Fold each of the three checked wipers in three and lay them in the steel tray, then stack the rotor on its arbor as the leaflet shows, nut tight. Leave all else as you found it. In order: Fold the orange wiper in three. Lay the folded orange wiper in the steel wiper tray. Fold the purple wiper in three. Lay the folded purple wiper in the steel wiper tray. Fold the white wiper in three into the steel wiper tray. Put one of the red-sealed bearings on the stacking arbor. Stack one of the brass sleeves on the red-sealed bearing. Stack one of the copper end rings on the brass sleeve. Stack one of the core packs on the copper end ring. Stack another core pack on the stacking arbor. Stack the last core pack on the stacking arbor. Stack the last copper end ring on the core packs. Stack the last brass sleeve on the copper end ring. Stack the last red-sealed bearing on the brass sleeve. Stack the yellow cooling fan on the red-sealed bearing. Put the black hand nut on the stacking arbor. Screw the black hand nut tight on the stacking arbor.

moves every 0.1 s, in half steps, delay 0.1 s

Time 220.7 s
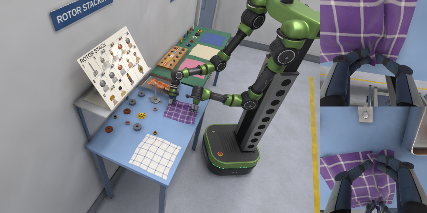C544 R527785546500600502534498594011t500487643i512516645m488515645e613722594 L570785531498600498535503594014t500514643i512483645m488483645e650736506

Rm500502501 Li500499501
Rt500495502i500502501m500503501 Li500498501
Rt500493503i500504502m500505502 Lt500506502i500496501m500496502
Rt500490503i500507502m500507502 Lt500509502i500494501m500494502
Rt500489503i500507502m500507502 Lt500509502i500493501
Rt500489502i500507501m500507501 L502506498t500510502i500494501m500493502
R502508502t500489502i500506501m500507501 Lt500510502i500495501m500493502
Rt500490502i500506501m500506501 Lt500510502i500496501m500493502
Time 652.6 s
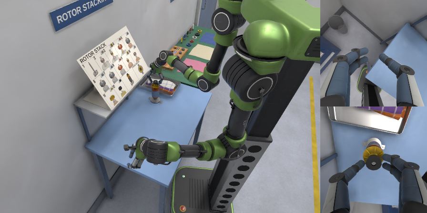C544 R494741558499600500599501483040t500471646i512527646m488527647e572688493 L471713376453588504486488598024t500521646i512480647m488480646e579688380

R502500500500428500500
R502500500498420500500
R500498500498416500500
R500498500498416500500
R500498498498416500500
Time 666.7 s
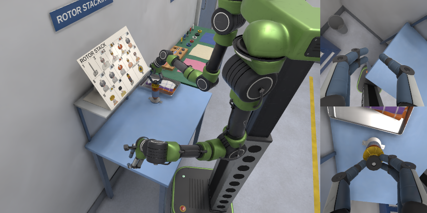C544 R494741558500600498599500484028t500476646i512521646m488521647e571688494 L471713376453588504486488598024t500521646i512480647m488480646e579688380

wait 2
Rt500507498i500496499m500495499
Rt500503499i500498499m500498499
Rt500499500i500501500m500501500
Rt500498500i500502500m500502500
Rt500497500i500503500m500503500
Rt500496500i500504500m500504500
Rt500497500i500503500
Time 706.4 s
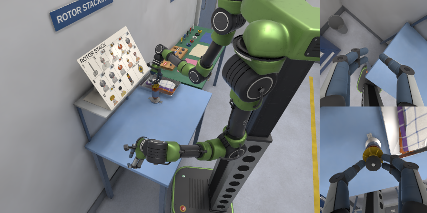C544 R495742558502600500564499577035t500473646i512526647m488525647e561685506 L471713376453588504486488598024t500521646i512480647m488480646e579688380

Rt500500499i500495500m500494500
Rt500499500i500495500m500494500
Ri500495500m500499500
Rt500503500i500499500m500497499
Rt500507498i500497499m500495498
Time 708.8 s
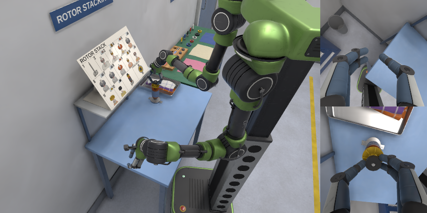C544 R495742558500600498599499485028t500475645i512520647m488520647e571688494 L471713376453588504486488598024t500521646i512480647m488480646e579688380

Rt500507498i500495498m500493498
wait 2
Rt500506499i500496499m500494499
Rt500502500i500498500m500498500
Rt500499500i500501500m500501500
Rt500498500i500502500m500502500
Rt500497500i500503500m500503500
Rt500497500i500503500m500503500
Rt500499500
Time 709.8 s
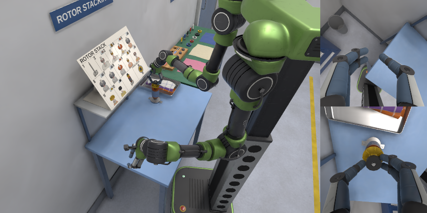C544 R495742558501600498598499482034t500473646i512523647m488523647e571688494 L471713376453588504486488598024t500521646i512480647m488480646e579688380

Ri500503500m500504500
Rm500503499
Rm500502499
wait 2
R502500500500490500500
R502500500500466500500
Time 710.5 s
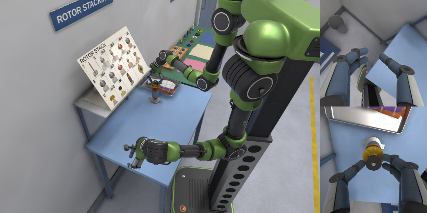C544 R495742558501600498598499482038t500472646i512527647m488527647e571688494 L471713376453588504486488598024t500521646i512480647m488480646e579688380

R502498500500442500500
R502498500500428500500
R500498500500420502500
R502498500500418502500
R500498498500416502500
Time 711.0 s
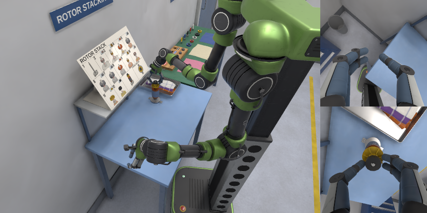C544 R495742558502600498598498518038t500472646i512527647m488527647e568688497 L471713376453588504486488598024t500521646i512480647m488480646e579688380

R500498498500416502500
R500498498500418500500
R500496500500428500500
R500498498498450500500
hold
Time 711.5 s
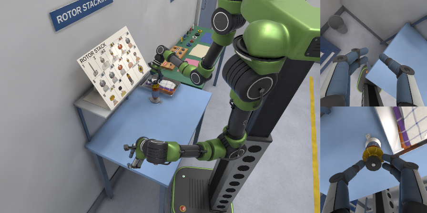C544 R495742558502600500573499569038t500472646i512527647m488527647e563686505 L471713376453588504486488598024t500521646i512480647m488480646e579688380

R502498498
hold
hold
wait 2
Rt500505500i500494500m500495500
hold
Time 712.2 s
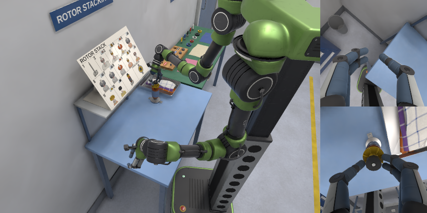C544 R495742558502600499564499577038t500472646i512527647m488527647e561685506 L471713376453588504486488598024t500521646i512480647m488480646e579688380

Rt500506500m500495500
Rt500500499i500494500m500495500
Ri500499499m500495500
Rt500504499i500498499m500499500
Rt500508498i500496498m500497498
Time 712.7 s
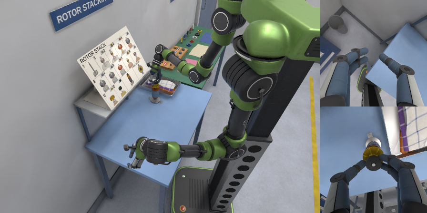C544 R495742558502600499564499577030t500474645i512521647m488521647e561685506 L471713376453588504486488598024t500521646i512480647m488480646e579688380

R502498498t500510498i500494498m500496498
hold
hold
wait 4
R502498498500510500500
R502498498500534500500
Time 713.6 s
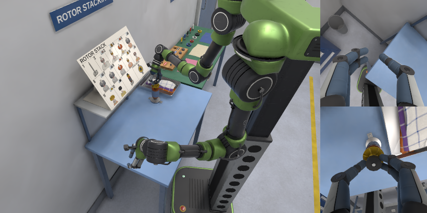C544 R494742558502600499564499577028t500476645i512521646m488521646e561685506 L471713376453588504486488598024t500521646i512480647m488480646e579688380

R502498500500558500500
R502498500500574500500
R502498498500580500500
R502498498502582500500
R502498498502584500500
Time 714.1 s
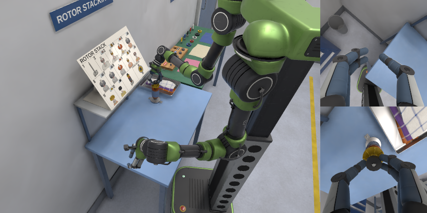C544 R494742558502600498587499549028t500476645i512521646m488521646e565686502 L471713376453588504486488598024t500521646i512480647m488480646e579688380

R502498498502584500500
R502498498500584500500
R502498498500574502500
R502498500502550502500
R502498498
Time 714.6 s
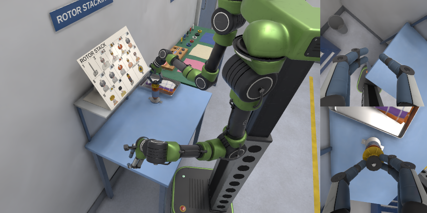C544 R494742558501600497600498493028t500476645i512521646m488521646e570688495 L471713376453588504486488598024t500521646i512480647m488480646e579688380

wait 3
Rt500506498i500495499m500496499
Rt500503500i500498500m500498500
Rt500499500i500501500m500501500
Rt500498500i500502500m500502500
Rt500497500i500503500m500503500
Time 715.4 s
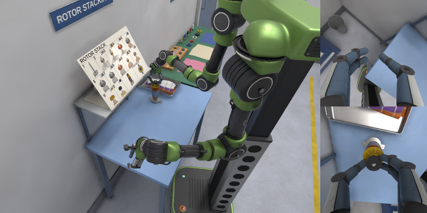C544 R494742558500600498598499482030t500475646i512522647m488523647e571688494 L471713376453588504486488598024t500521646i512480647m488480646e579688380

Rm500503500
Rt500498500
Rt500499500i500502500
Ri500502500m500501500
Rm500501500
hold
hold
Rt500498500i500503500m500503500
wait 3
R502498500500494500500
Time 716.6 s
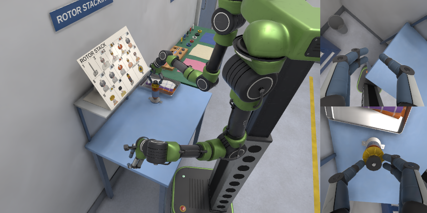C544 R494742558500600498598499482041t500470646i512529647m488529647e571688494 L471713376453588504486488598024t500521646i512480647m488480646e579688380

R502498498502482500500
R502498498504468501500
R502498498504458501500
R502498500502454502500
R502498500500454500500
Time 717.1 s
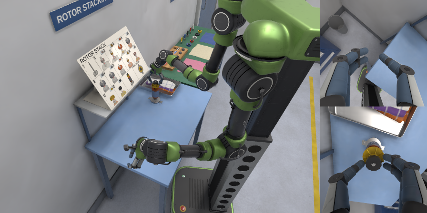C544 R495742558501600500600499496042t500470646i512529647m488529647e571688494 L471713376453588504486488598024t500521646i512480647m488480646e579688380

R502498500500454500500
R502498498500454500500
R502496498500454500500
R500496498498454500500
R500498498498454500500
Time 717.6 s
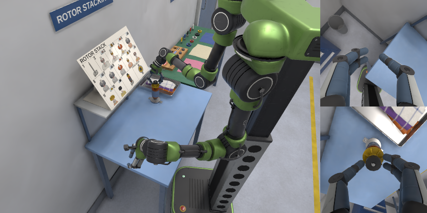C544 R495742558500600500596499528042t500470646i512529647m488529647e568688498 L471713376453588504486488598024t500521646i512480647m488480646e579688380

R502498498498454500500
R502498498500454500500
R502498498500452500500
R502498498500452500500
R502496500500454500500
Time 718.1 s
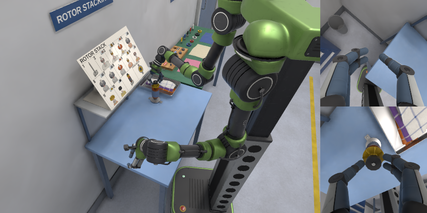C544 R495742558501600500582499558042t500470646i512529647m488529647e565686502 L471713376453588504486488598024t500521646i512480647m488480646e579688380

R502498498498454500500
R502496498498454500500
R502498498498458500500
hold
R502498498500486500500
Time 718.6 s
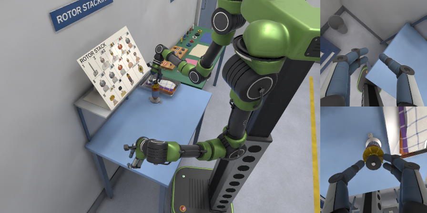C544 R495741558501600500559500581042t500470646i512529647m488529647e561685506 L471713376453588504486488598024t500521646i512480647m488480646e579688380

R502498498
Rt500502500i500498500m500499500
Rt500506499i500495499m500496499
Rt500502500i500498500m500499500
Rt500506498i500495499m500495499
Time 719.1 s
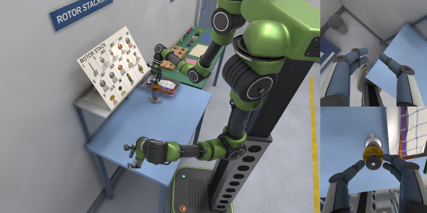C544 R495741558501600500554500584038t500472646i512527647m488528646e560685507 L471713376453588504486488598024t500521646i512480647m488480646e579688380

Rt500502500i500497500m500496500
Rt500505499i500496499
Rt500511497i500493498m500494498
Rt500515495i500490497m500491497
Rt500517493i500488496m500490496
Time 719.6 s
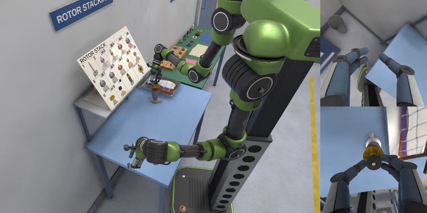C544 R495741558501600500554500584029t500476645i512522646m488523646e560685507 L471713376453588504486488598024t500521646i512480647m488480646e579688380

Rt500516494m500491498
Rt500518494i500487496m500489497
Rt500517494
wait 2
R502498500500512500500
R502498500500524500500
R502498500500532502500
R504498501500536502500
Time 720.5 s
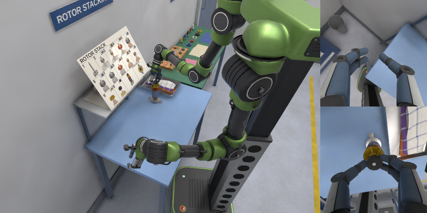C544 R494742558501600500558499581026t500478644i512521645m488521645e561685507 L471713376453588504486488598024t500521646i512480647m488480646e579688380

R504498501500538500500
R504498503500538500500
R504498501500538500500
R504498501502538500500
R504498501502538500500
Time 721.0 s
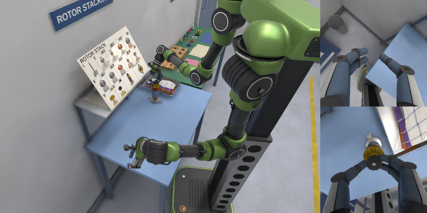C544 R494742558501600499576500564026t500478644i512521645m488521645e564686504 L471713376453588504486488598024t500521646i512480647m488480646e579688380

R504498501500538500500
R504498501500538502500
R504498501500540502500
R504498501502540500500
R504498501502538500500
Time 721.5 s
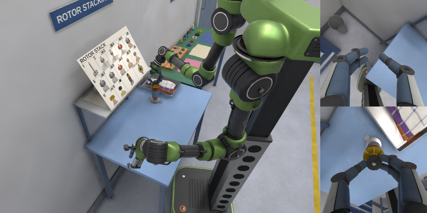C544 R494742558500600499591500543026t500478644i512521645m488521645e566687500 L471713376453588504486488598024t500521646i512480647m488480646e579688380

R504498501500538500500
R504498501500538500500
R504498501500538500500
R504498501500538500500
R504498501502538500500
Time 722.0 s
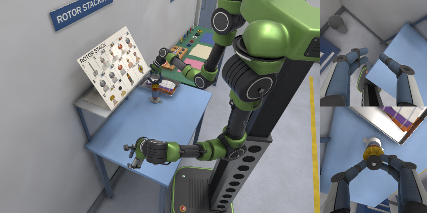C544 R494742558501600499598499517026t500478644i512521645m488521645e569688497 L471713376453588504486488598024t500521646i512480647m488480646e579688380

R504498501502538500500
R504498501502538500500
R504498501500538500500
R504498501500538500500
R504498501500538500500
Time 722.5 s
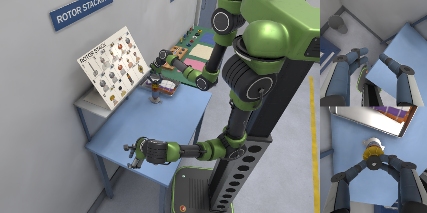C544 R494742558501600499600499492026t500478644i512521645m488521645e571688494 L471713375453588504486488598024t500521646i512480647m488480646e579688380

R504498501502538500500
R504498501502538500500
R504498501502538500500
R504498501500536500500
R504498501500528502500
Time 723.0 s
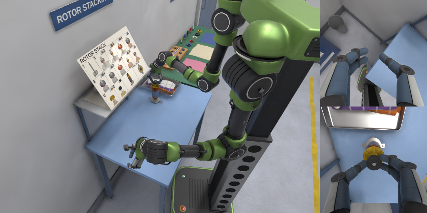C544 R494742558501600499594499466026t500478644i512521645m488521645e572688492 L471713376453588504486488598024t500521646i512480647m488480646e579688380

hold
hold
hold
hold
hold
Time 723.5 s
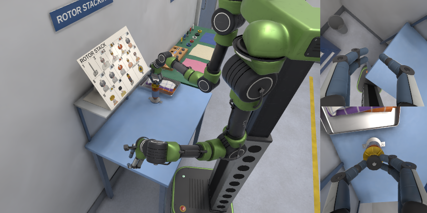C544 R494742558500600499589500455026t500478644i512521645m488521645e573688491 L471713376453588504486488598024t500521646i512480647m488480646e579688380

Rt500509498i500493499m500495499
Rt500499500i500499500m500499500
Rt500499500i500501500m500501500
Rt500499500i500501500m500501500
hold
hold
Rt500497500i500503500m500504500
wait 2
Rt500498500i500503500m500502500
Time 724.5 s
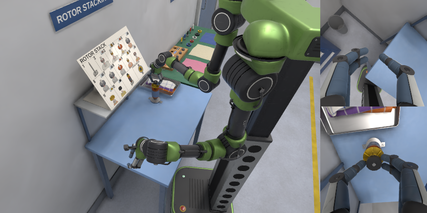C544 R495741558500600499589500455035t500473645i512525646m488526646e573688491 L471713376453588504486488598024t500521646i512480647m488480646e579688380

Ri500503500m500502500
Rt500498501m500502501
R502498498500484500500
R502498498500456500500
R502498500500430500500i500501500
R502498500500416500500
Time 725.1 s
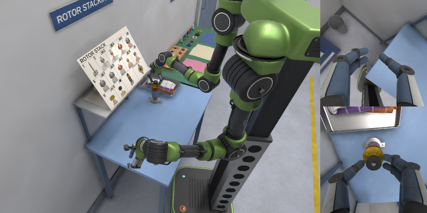C544 R495742558500600499593500462041t500470646i512528646m488529647e573688492 L471713376453588504486488598024t500521646i512480647m488480646e579688380

R500498502500410500500
R500498500500408502500
R500496500500406502500
R502498500500406502500
R502496500500406502500
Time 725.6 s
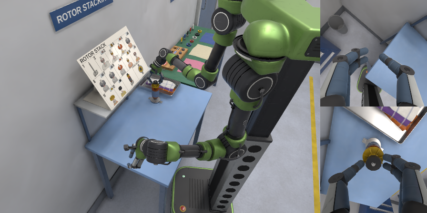C544 R495742558501600500597499522041t500470646i512529646m488529647e568688497 L471713376453588504486488598024t500521646i512480647m488480646e579688380

R502498500500406500500
R500498500500406500500
R500498500498406500500
R500496498498422500500t500503499i500499500m500499500
R501496496498450500500t500506498i500497499m500496499
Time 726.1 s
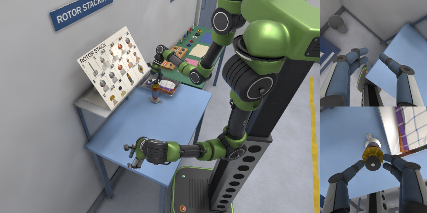C544 R495742558501600501563499577041t500470646i512529646m488529647e562685506 L471713376453588504486488598024t500521646i512480647m488480646e579688380

Rt500502500i500500501m500499500
Rt500504499i500497500m500496499
Rt500498501i500500501m500501501
hold
Rt500500501i500499500m500500501
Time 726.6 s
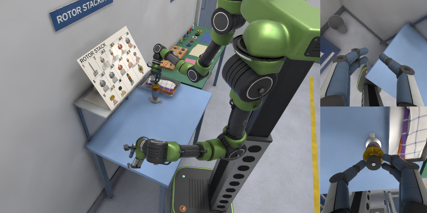C544 R495741558501600500545500589035t500474645i512527646m488526646e559684509 L471713376453588504486488598024t500521646i512480647m488480646e579688380

Rt500507499i500495499m500495499
Rt500502500i500497500m500497500
Rt500505499i500496500m500496499
Rt500509497i500494498m500493498
Rt500515495i500489497m500489497
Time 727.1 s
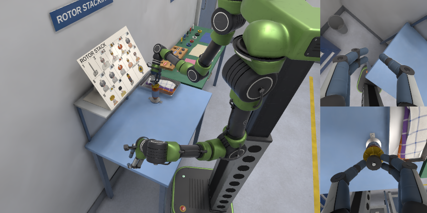C544 R494741558501600500545500589030t500476645i512523646m488523646e559684509 L471713376453588504486488598024t500521646i512480647m488480646e579688380

Rt500518493i500488496m500487496
hold
Rt500518493i500488496m500487496
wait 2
R502498500500514500500
R502498500500530500500
R502498500500542502500
R502498500500546502500
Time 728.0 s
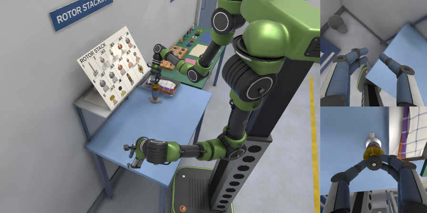C544 R494742558501600500550499586026t500478644i512521645m488521646e559684508 L471713376453588504486488598024t500521646i512480647m488480646e579688380

R502498500500546502500
R502498500500546500500
R502498500500548500500
R502498500500548500500
R502498500500548502500
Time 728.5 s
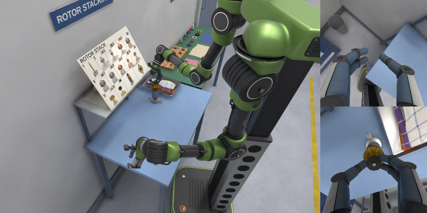C544 R494742558501600500575500566026t500478644i512521645m488521646e563686504 L471713376453588504486488598024t500521646i512480647m488480646e579688380

R502498500502546502500
R502498500502546502500
R502498500500546500500
R502498500500546500500
R502498500500548500500
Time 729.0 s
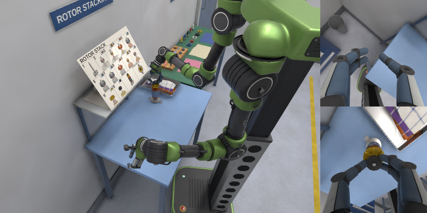C544 R494742558501600500592500539026t500478644i512521645m488521646e567687500 L471713376453588504486488598024t500521646i512480647m488480646e579688380

R502498500502548500500
R502498498502546502500
R502498498502546502500
R502498500500546502500
R502498500500546500500
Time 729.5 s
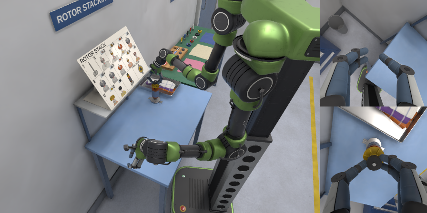C544 R494742558500600500600500507026t500478644i512521645m488521646e570688496 L471713376453588504486488598024t500521646i512480647m488480646e579688380

R502498498500546500500
R502498498500546500500
R502498498502548500500
R502498498502548500500
R502498498502544502500
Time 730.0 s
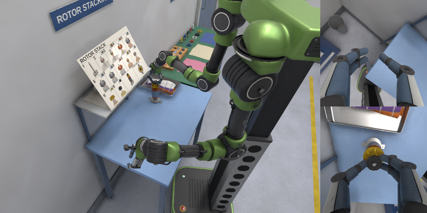C544 R494742558501600499597499475026t500478644i512521645m488521646e572688493 L471713376453588504486488598024t500521646i512480647m488480646e579688380

R502498500500532502500
hold
hold
Rt500517494m500486495
hold
